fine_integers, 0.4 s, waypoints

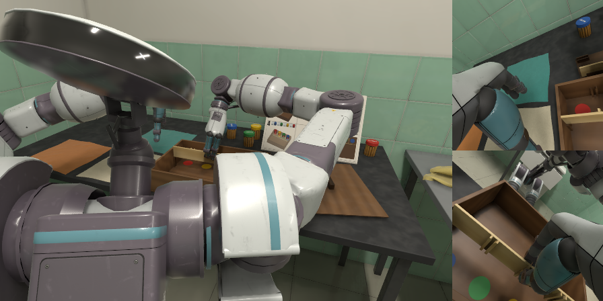R 698 -163 872, 2 14 -99, -95 31 3, 4, tips 21 44 153, 27 69 155, 6 68 154. L 758 39 947, 0 0 -100, -100 0 0, 119, tips 22 14 152, 30 -130 154, 6 -130 154. Base. Camera -237 -115 1334, 90 -9 -43, -9 -100 3
69755,-16306,87160,-17806,24628,1634,373,2128,4421,15302,2679,6880,15460,620,6788,15438,75840,3910,94683,-22217,22212,5,11900,2155,1356,15194,2991,-12965,15358,582,-13019,15446,0,0,0

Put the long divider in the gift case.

69750,-16323,86416,-17804,24627,1620,0,2556,8021,13696,2892,4482,14401,667,5564,14818,75823,3909,94689,-22217,22212,2,11900,2155,1356,15194,2991,-12965,15358,582,-13019,15446,-2,1,0
